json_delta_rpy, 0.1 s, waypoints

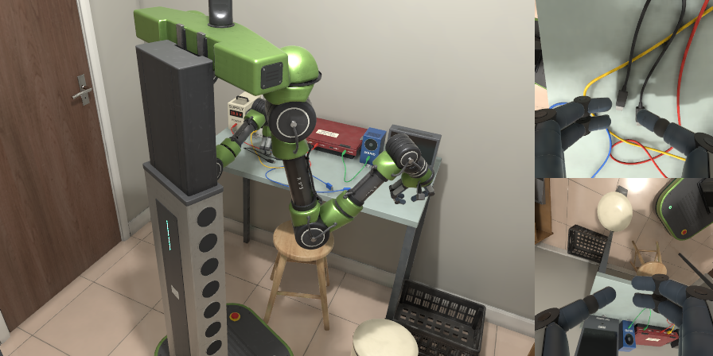R 441 -390 199, 20 24 -95, -78 63 0, 18, tips 0 -18 130, 12 17 131, -12 17 131. L 479 312 48, 1 -3 -100, 88 47 0, 28, tips 0 23 129, 12 -22 131, -12 -22 131. Base. Camera -646 -996 1003, 55 64 -53, 77 -64 2

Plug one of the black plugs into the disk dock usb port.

{"right": {"position": {"x": 0.0, "y": -0.5, "z": -0.1}, "rotation": {"roll": -0.1, "pitch": 0.1, "yaw": -0.3}, "thumb": {"thumb_x": 0.0, "thumb_y": -0.2, "thumb_z": 0.1}, "index": {"index_x": 0.0, "index_y": 0.3, "index_z": 0.2}, "middle": {"middle_x": 0.0, "middle_y": -0.2, "middle_z": -0.3}}, "left": {"position": {"x": 0.6, "y": 0.0, "z": -2.1}, "rotation": {"roll": 0.0, "pitch": -0.2, "yaw": 0.0}, "thumb": {"thumb_x": 0.0, "thumb_y": 0.1, "thumb_z": -0.1}, "index": {"index_x": 0.0, "index_y": -0.1, "index_z": -0.1}, "middle": {"middle_x": 0.0, "middle_y": -0.1, "middle_z": -0.1}}, "base": {"forward": -0.1, "left": 0.1, "turn_left": 0.0}}
